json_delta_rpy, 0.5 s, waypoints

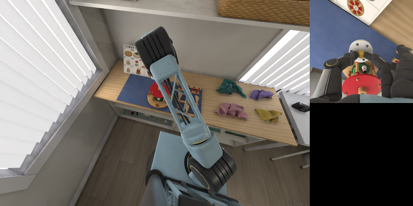R 741 423 170, 4 -5 -100, 44 -90 7, 14, tips 0 -20 175, 30 106 171, 0 17 178, -30 108 170. Base. Camera 5 221 899, 49 13 -86, 26 -96 0

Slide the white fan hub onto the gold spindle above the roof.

{"arm": {"position": {"x": -90.7, "y": -53.0, "z": 98.1}, "rotation": {"roll": -0.3, "pitch": 0.9, "yaw": -10.1}, "grip": 0.00, "thumb": {"thumb_x": 0.0, "thumb_y": 13.6, "thumb_z": -5.7}, "index": {"index_x": 0.0, "index_y": -11.4, "index_z": 5.9}, "middle": {"middle_x": 0.0, "middle_y": -21.7, "middle_z": -9.0}, "ring": {"ring_x": 0.0, "ring_y": -7.8, "ring_z": 4.1}}, "base": {"forward": -0.1, "left": 0.0, "turn_left": 0.0}}
